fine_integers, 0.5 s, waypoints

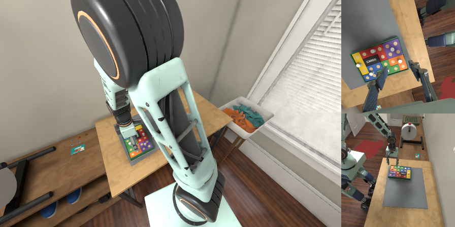R 381 165 128, 0 0 -100, -100 -9 0, 71. Base. Camera -6 103 703, 65 -27 -71, -39 -92 0
38150,16518,12848,-23118,21197,21,7129,0,0,0

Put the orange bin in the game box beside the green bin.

41462,16213,20731,-23109,21181,12,13772,14,91,-8
